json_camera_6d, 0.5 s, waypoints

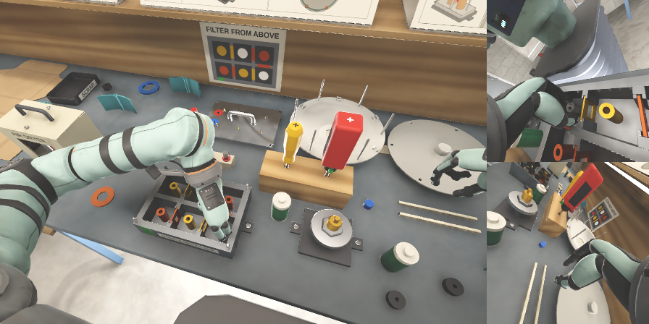R 374 45 439, 4 59 80, -72 -54 43, 12, tips 12 22 105, 13 57 106, 6 36 62. L -50 132 479, 4 61 79, -48 -68 55, 13, tips 13 -22 104, 13 -58 105, 6 -36 60. Base. Head 17 46. Camera 1349, -4 -59 -80
{"right": {"position": [0.374, 0.045, 0.439], "rotation": [-0.691, 0.599, -0.405, -0.722, -0.539, 0.434], "gripper": 0.012, "thumb": [0.012, 0.022, 0.105], "index": [0.013, 0.057, 0.106], "middle": [0.006, 0.036, 0.062]}, "left": {"position": [-0.050, 0.132, 0.479], "rotation": [-0.876, 0.401, -0.266, -0.480, -0.680, 0.554], "gripper": 0.013, "thumb": [0.013, -0.022, 0.104], "index": [0.013, -0.058, 0.105], "middle": [0.006, -0.036, 0.060]}, "base": [0.000, 0.000, 0.000], "head": [0.291, 0.801]}

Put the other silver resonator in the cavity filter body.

{"right": {"position": [0.374, 0.045, 0.439], "rotation": [-0.692, 0.599, -0.404, -0.721, -0.540, 0.434], "gripper": 0.012, "thumb": [0.012, 0.022, 0.105], "index": [0.013, 0.057, 0.105], "middle": [0.006, 0.036, 0.062]}, "left": {"position": [-0.051, 0.117, 0.458], "rotation": [-0.876, 0.402, -0.266, -0.480, -0.680, 0.555], "gripper": 0.013, "thumb": [0.013, -0.021, 0.104], "index": [0.013, -0.058, 0.105], "middle": [0.006, -0.037, 0.062]}, "base": [0.000, 0.000, 0.000], "head": [0.293, 0.801]}
